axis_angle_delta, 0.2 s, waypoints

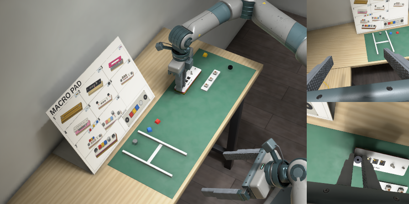R 563 -436 33, 0 1 -100, -54 -84 0, 19. L 534 153 320, 69 -43 -58, -57 -82 -7, 128. Base. Camera 721 806 1423, -2 -64 -76, -100 8 -4

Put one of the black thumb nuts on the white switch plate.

right position: 0.0 0.0 0.1; rotation: 0.00 0.00 -1.00 38.0; gripper: 1.4
left position: 0.0 0.1 0.0; rotation: -0.56 -0.83 0.05 0.1
base: 0.0 0.0 0.0
